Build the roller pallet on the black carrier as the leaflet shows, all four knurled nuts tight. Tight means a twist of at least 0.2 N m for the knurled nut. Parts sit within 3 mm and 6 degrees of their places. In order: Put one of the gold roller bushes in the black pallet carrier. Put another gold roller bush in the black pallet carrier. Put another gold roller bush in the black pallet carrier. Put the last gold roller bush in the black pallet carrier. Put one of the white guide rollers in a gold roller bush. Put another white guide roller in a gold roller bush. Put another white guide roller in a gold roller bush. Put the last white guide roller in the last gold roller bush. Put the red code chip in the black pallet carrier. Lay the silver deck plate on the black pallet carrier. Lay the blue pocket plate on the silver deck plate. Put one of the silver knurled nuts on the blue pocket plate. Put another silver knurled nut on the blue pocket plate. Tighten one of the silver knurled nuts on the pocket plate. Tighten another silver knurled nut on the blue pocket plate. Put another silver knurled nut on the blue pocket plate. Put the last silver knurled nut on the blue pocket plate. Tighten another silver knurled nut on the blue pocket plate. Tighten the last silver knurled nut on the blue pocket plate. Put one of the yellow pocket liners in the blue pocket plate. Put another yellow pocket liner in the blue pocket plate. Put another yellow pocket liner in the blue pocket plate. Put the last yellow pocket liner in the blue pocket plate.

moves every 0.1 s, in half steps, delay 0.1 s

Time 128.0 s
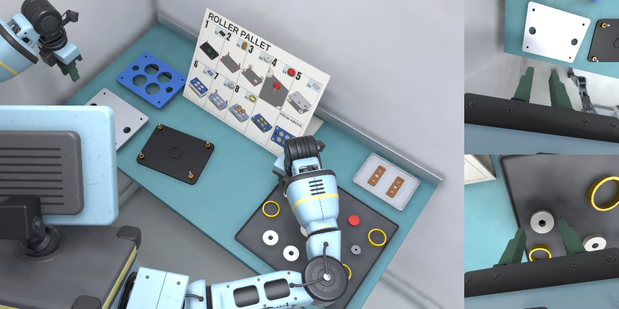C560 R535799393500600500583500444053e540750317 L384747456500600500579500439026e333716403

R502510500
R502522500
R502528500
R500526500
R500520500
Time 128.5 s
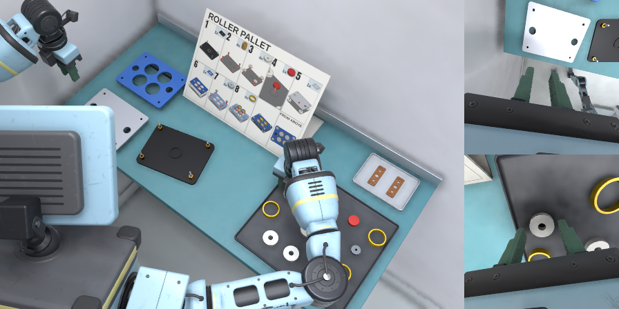C560 R536803393500600500583500444053e540751316 L384747456500600500579500439026e333716403

R500516500
hold
hold
R500500500
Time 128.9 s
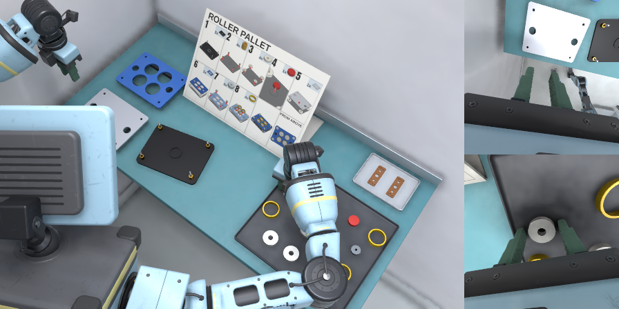C560 R536806393500600500583500444053e540752316 L384747456500600500579500439026e333716403

hold
R500500500500500500460
R500500500500500500460
R500500500500500500460
R500500500500500500490
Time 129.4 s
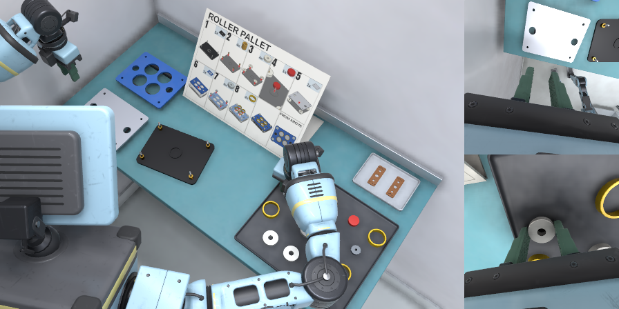C560 R536806393500600500583500444041e540752316 L384747456500600500579500439026e333716403

R500496500500500500490
R500476500500500500490
R498452500
R491426505
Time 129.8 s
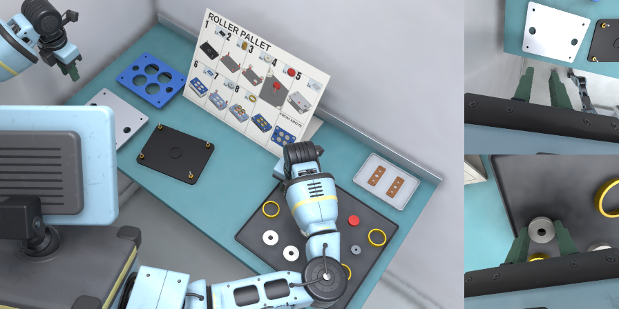C560 R536803393500600500583500444040e540751316 L385747456500600500579500439026e333716403

R478414513
R451430529
R425460541e486484556
R410484551
